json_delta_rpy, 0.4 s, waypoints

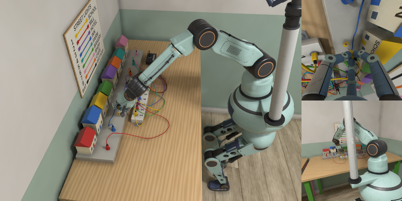R 637 175 853, 49 -28 -83, 72 -41 56, 6, tips 0 -10 147, 10 5 147, -10 5 147. Base. Camera 331 1077 1790, 11 -71 -69, -99 -13 -2

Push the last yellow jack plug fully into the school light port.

{"arm": {"position": {"x": 0.0, "y": 2.1, "z": -15.5}, "rotation": {"roll": -1.5, "pitch": -1.4, "yaw": -0.5}, "grip": 0.20, "thumb": {"thumb_x": 0.0, "thumb_y": 0.0, "thumb_z": 0.8}, "index": {"index_x": -39.0, "index_y": -5.0, "index_z": -28.0}, "middle": {"middle_x": 38.9, "middle_y": -5.1, "middle_z": -28.0}}, "base": {"forward": -0.1, "left": 0.0, "turn_left": 0.0}}
